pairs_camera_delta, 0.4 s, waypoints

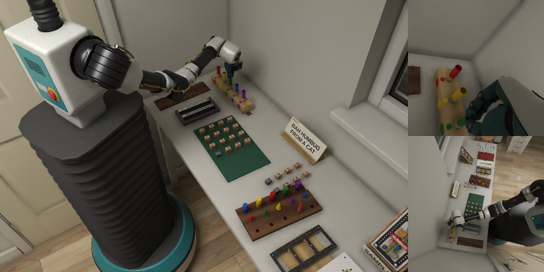R 123 -282 1560, 5 68 73, 18 -73 66, 2, tips 15 36 124, 24 51 125, 6 55 125, -10 40 61, -20 38 55. Base. Camera 1850, -7 -67 -74

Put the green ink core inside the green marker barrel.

position x=+1 y=-4 z=-12 rotation rx=+0.0 ry=+0.1 rz=+0.2 grip=+3 thumb thumb_x=+0 thumb_y=-2 thumb_z=+0 index index_x=+0 index_y=+2 index_z=+0 middle middle_x=+0 middle_y=+2 middle_z=+0 ring ring_x=+0 ring_y=+0 ring_z=+0 little little_x=+0 little_y=+0 little_z=+1
